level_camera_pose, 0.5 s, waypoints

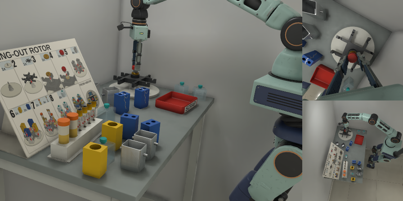R -39 340 1448, 0 100 0, -29 0 96, 34. Base. Camera 468, 3 33 94, 100 -9 0
R490585612500600500471500596034 B500500500

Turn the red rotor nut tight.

R490585612500600500574500568024
